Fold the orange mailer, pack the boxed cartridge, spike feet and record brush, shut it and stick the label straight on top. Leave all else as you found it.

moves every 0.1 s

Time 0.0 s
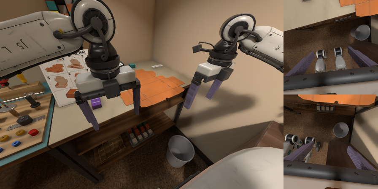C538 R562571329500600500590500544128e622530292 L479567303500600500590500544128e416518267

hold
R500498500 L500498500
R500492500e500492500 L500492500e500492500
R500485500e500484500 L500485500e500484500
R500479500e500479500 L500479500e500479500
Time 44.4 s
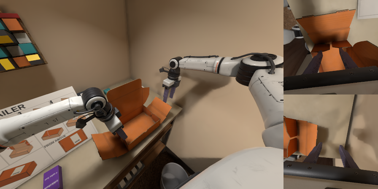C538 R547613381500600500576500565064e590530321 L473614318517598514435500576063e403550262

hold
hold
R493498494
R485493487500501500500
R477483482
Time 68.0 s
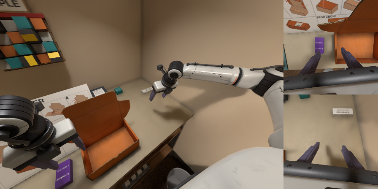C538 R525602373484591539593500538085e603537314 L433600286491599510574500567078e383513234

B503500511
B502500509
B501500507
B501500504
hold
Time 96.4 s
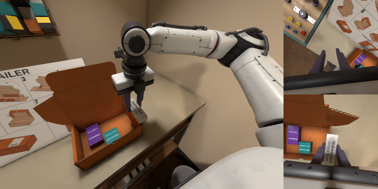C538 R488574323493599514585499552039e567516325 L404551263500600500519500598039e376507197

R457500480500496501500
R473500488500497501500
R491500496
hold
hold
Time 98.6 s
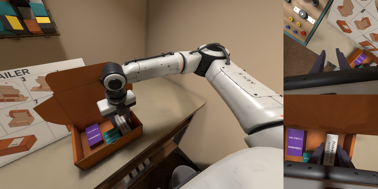C538 R475597320492599514583499555050e553525328 L404551263499600500520500598039e376507197

hold
R500496500
R500479500
R501460501500500500490 L502501501500498500500
R504452502 L514508509500489500500
R507456503499497500500e509479495 L527516519499479500500e507485521
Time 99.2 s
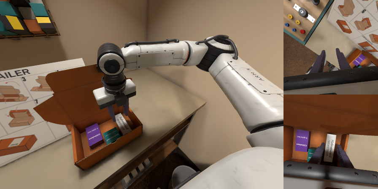C538 R476582320492599514583499555040e555519327 L406553265499600500512500599039e377506200

R509471504499485499500 L532519524499475500500e510482527
R511485504499473497500 L533518524500475500500e511484528
R512493504499467496500 L533519524501475499500e512487529
R514495505499466496500 L533519524501474499500e515487531
R516495505499466496500 L533519524500474499500
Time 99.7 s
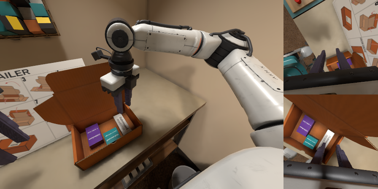C538 R481573322491599508554498584040e561517326 L422562277499600499470501595039e384497216

R517495505499466496500 L531518522500476499500
R517496507499466496500 L520511514501485500500
R517496506499466496500
R518495505499466496500 L500500500501500499500
R518495506500466496500e509501499
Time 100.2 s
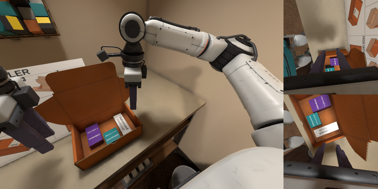C538 R490570325495600501491498600040e567521327 L433568284500600498444501583039e389494225

R518495507500466496500e508501499
R516495507499468497500e507497498
R510497504499480498500e505495498
hold
L500500500
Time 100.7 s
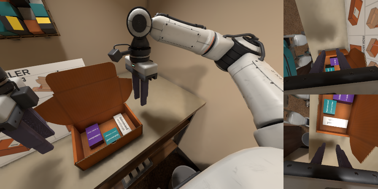C538 R498568328500600499444501583040e571520326 L433568284500600499444501583039e388495224

hold
hold
hold
R500499500 L500498500
R500493500e500493500 L500493500e501492500
R500486500e500485500 L500486500e501484500
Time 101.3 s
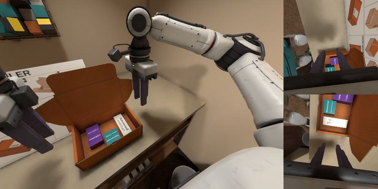C538 R498568328500600499444501583040e570521326 L433568284500600499444501583039e389495224

R500479500e500479500 L500479500e501479500
R500475500e499477500 L500475500e501478500
R500474500e499476500 L500474500e501478500
R500477500e499478500 L500477500e501478500
R500479500e499479500 L500478500e501479500
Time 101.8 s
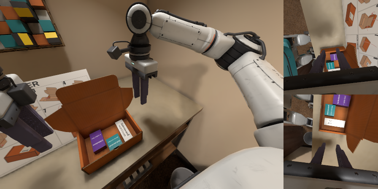C538 R498566328500600499444501583040e570520326 L433566284500600499444501583039e389495224

R500480500e499480500 L500480500e500480500
R500480500e500480500 L500480500e500480500
R500481500e500480500 L500481500e500480501
R500480500e500480500 L500480500e500480501
R500481500e500480500 L500482500e500480501
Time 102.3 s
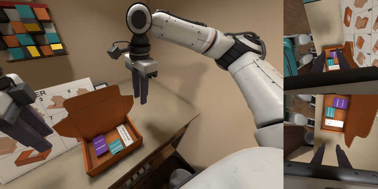C538 R498566328500600499444501583040e570520326 L433566284500600499444501583039e389495224

R500486500e501482500 L500486500e499481501
R500493500e501489501 L500493500e499488501
hold
hold
hold
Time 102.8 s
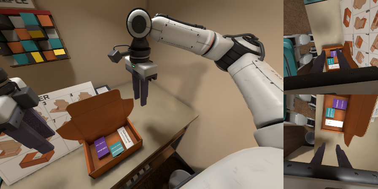C538 R498569328500600499444501583040e571520326 L433569284500600499445501583039e389494224

hold
hold
B494500498
B484500493
B476500489
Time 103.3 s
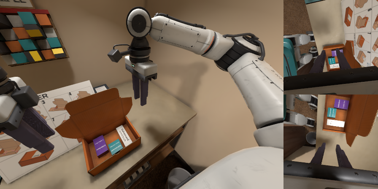C538 R498568328500600499444501583040e570520327 L433568284501600498444502583039e388494225

B477500490
hold
hold
hold
hold
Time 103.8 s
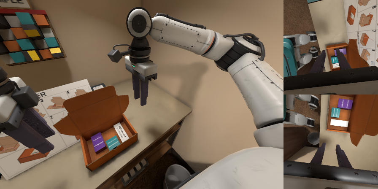C538 R498568328500600499445501583040e571520325 L433568284500600499444501583039e389494224

hold
hold
hold
R487501515 L489501516
R474502529500499500500 L479502531500499500500
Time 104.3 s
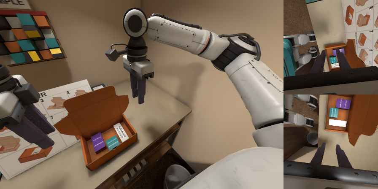C538 R494568332500600499444501583040e568520327 L430568289500600499444501583039e388495226

R468503536 L474504537
R468503536500499500500 L474503536500499500500
R469502534501499500500e462497499 L476501536501499500500e507506519
R471504532e464498497 L478504534e508506519
R482515521e480505499 L486515521e503508513
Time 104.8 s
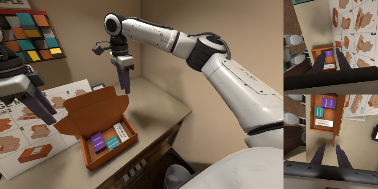C538 R478571350501600498443502582040e548520327 L417571308501600498443502582039e392500237

R494528508 L495527507
R500532501 L500532500
R500530500501500501460 L500530499501499501460
R500519500 L500519500
R500506500 L500506500500500500500
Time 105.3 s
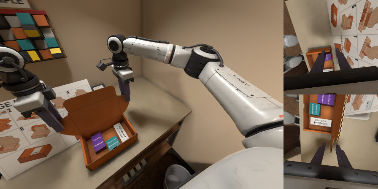C538 R478584351501600499443501582040e548527328 L417584308500600499442501582039e390505239

hold
hold
hold
hold
hold
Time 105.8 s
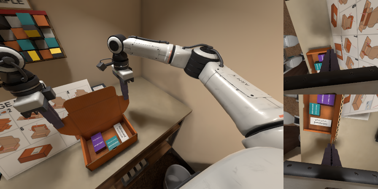C538 R478584351500600499443501582002e548527328 L417584308500600499443501582002e390505239

R500500499500502500500 L501500500500497500500
R503500494500516500500 L504500496501484500500
R505500489501530500500e511496500 L508500492501470501500
R504500486501537500500 L511500491501463500500
R502500486500538500500 L512500493500461500500e507486497
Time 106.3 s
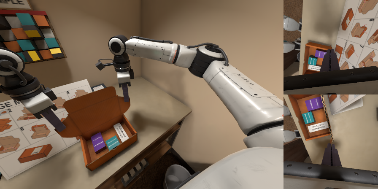C538 R479584346500600501485499599002e552526328 L420584305500600500413500548002e390502238

R500500486499538500500 L513500496500461500500
R498500486499538500500 L514500497500461500500
R496500486499538500500 L514500499500461499500
R494500487499538500500e496494499 L514500501500462499500
R492500488499539500500 L514500503500462500500
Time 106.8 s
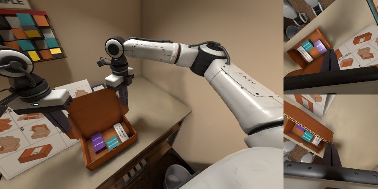C538 R478585339500600500554500584002e552525328 L428585304500600500403500477002e396496239

R491500489500539500500 L513500505500462500500e509497508
R490500490500538500500 L512500507500462500500
R489500492499538500500 L511500509500462500500
R488500494500538500500e489495498 L510500510500462500500e509499509
R488500496500535500540e489494497 L508500510501465500540e506502508
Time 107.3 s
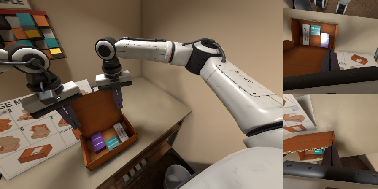C538 R472584334500600500596500527002e547523327 L434584308500600500442500419002e401494243

R492500498500522501540 L505500506501478500540
R497500499500508501540 L502500502500492500540
R500500500500501500540 L500500500500499500540
R500500500500499500536 L500500500500500500540
L500500500500500500526
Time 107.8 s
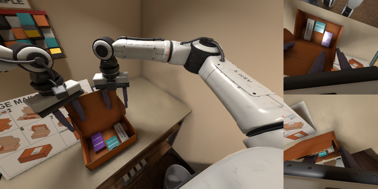C538 R471584334500600500599500514068e545522327 L434584309500600500453500411042e403494245

R500500500500500500500
hold
hold
hold
R502500500 L499500498
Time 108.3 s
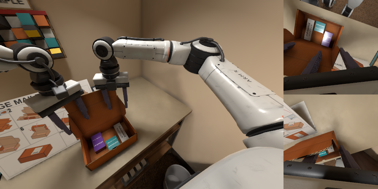C538 R471584334500600500599500514068e545522327 L434584309500600500453500412068e403494245

R515500502 L493500486
R527499504 L488500476
R521499502 L491499482
L496496494
R500501501 L496478499
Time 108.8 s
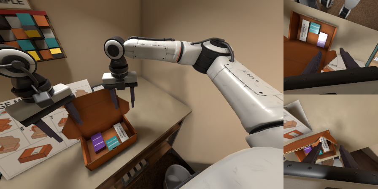C538 R479584335499600500599500514068e553522328 L431584302500600500453500412068e398492238

R500497501 L494461498500502500497
R500480500 L489465495500511500500
R499461500 L484480492500522500500
R499454500e497476493 L479491492500530500500
R499454500500500500496 L478496491499534500500
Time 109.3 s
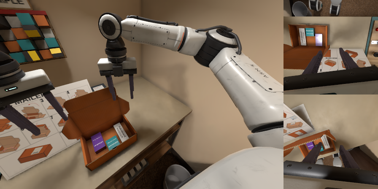C538 R478570335500600500599500514068e552516326 L424570299501600501429501429065e394492230

R495456500500502500500 L476497489499536501500
R487461500500504500500 L474497489500537501500e484510484
R472476500500509499500 L473497488500537500500e485510483
R459491500500514499500 L473497488500537500500e486512483
R453500501500516500500 L472497488500537500500e487512484
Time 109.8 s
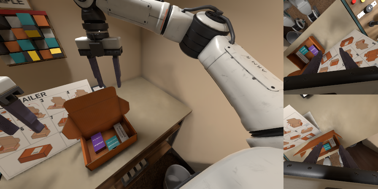C538 R464554335500600499600500498064e537507321 L408567292500600500400500499065e385498222

R453501502501516500500 L473496489499536500500
R455501501501515500500 L475496489500534500500
R458502501501514501500 L476498490500532500500
R471502501501510501500 L483498493500523501500
R488502502 L494499497
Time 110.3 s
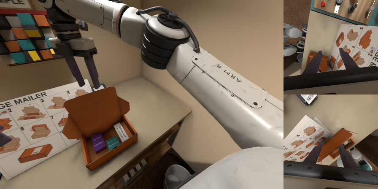C538 R445554336501600499597499475064e511509308 L397566287500600500413500550065e380504214

R498501502501501501500
hold
hold
hold
hold
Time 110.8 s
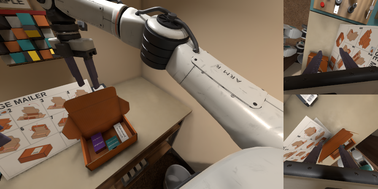C538 R444554336500600500597500474064e510509308 L397566287500600500413500550065e379504214

L500500501
hold
R499500500 L499500500
hold
hold
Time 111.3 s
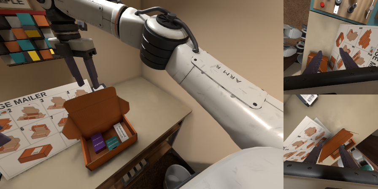C538 R444554336500600500597500474064e510509307 L396566287500600500413500550065e379504214

R501505500501500500500 L500501505502514497500
R501510499502500501500 L500503510504528494500
R501511499 L500504511505532493500e496509500
R501510499 L501503511506532494500
R503508496499502500500 L501503510506532494500
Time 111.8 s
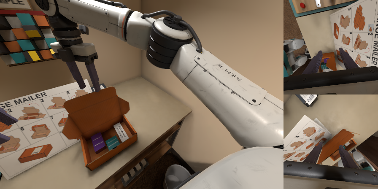C538 R445557335499600502597502474064e514510311 L397567292512599506449501586065e377509215

R506509494500505500500e514498508 L500504510506533493500
R511509490502511502500 L499504511506533493500
R516511485503516504500 L500503511505532494500
R518515485503520505500 L501503511505532494500
R516520489501522504500 L500503510506532494500
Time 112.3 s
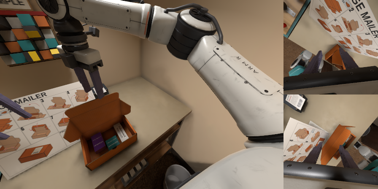C538 R452559328495600507586508449064e527507317 L397569298528596504509494599065e376515221

R514526493500523503500 L498504510506532494500e503507516
R513531496501523503500 L498504510505530494500e505505518
R512531498501523504500 L500503506503519496500
R510527499501521504500
R505523502501513502500
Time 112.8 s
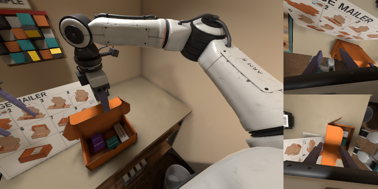C538 R459572325493599510558512420064e538510322 L397570300535594499542486590065e378518227

R499520505
R495519509499501499500e495506501
R494517511499500499460
R495513509499500499460
R497510506499500499460
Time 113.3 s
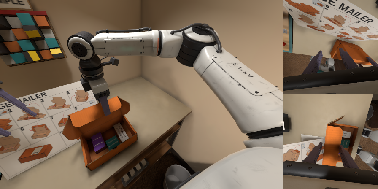C538 R457580328494600507557509418064e536513323 L397570300535594499541486590065e378518227

R496507508
R494505511500500500460
R495503508500500500464 L500500501
hold
hold
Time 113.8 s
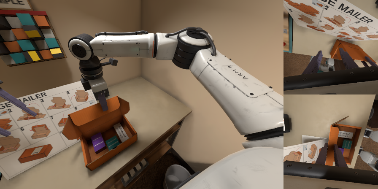C538 R455582331495600507557508418012e533515322 L397570300535594499541486590065e378518227

hold
hold
hold
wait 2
R502501497501500500540
R505502492501500500540
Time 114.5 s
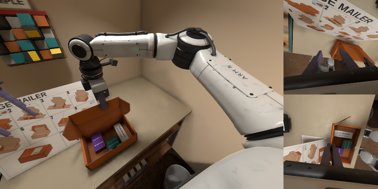C538 R455582331495600506557508418007e533515323 L397570300535594499541486590065e378518227

R510502485501500500540
R513503482500500500540
R509502487500499500540
R503497496500500500540
R500478502499500500538
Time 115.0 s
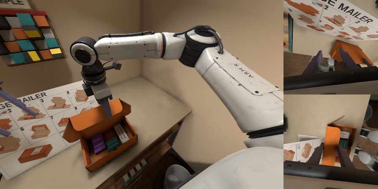C538 R459582325495600508557510418061e538514323 L397570300535594499541486590065e378518227

R501460506499498500505
R503466511497487502500e508491498
R506483516494476504500e514503504
R509495521491469506500
R510500524491465506500 L504500502
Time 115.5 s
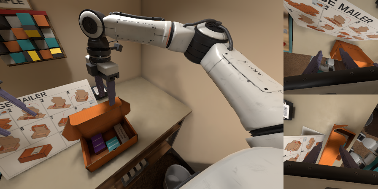C538 R462569332488599496579507439066e543513324 L397570300535594499541486590065e378517227

R511501524491464506500 L520502511
R511501523491464507500 L538504520
R511502520491463507500 L546505525501501501500
R509506516492466506500 L546507525e514496524
R506521513495478504500 L538518520e512500521
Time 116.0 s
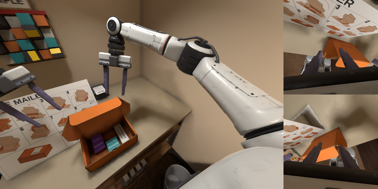C538 R468570343487594470599514500066e539523326 L415572310534594499542486589065e383516237

R505534511499491502500 L528527515
R504526507 L515520509
R501509503
L500500499
L499500499
